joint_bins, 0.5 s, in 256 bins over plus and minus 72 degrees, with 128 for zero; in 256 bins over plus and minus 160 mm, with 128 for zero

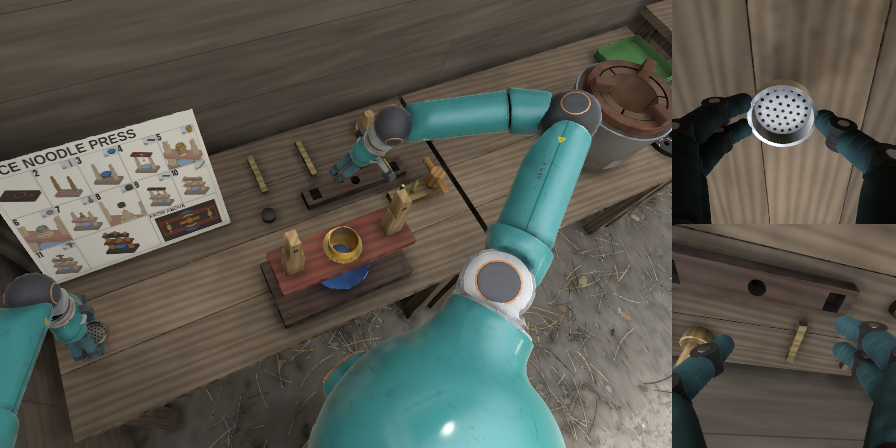R joints 110 105 -95 123 -100 60 144, 475 -387 148, 31 -5 -95, 12 99 -1, 81, tips 0 -50 145, 12 48 147, -12 49 147. L joints 115 61 -106 78 -74 66 11, 598 262 77, -1 2 -100, 90 -44 -1, 48, tips 0 33 145, 12 -33 147, -12 -33 147. Torso joints 387. Base. Camera 156 127 1020, 25 -38 -89, -73 -68 9

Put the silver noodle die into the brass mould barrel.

128 128 128 128 128 128 128 165 128 128 128 128 128 128 128 128 128 148 132 128 175 124 136 155 68 128 128 128 128 128 128 128 128 128 129 128 128 128
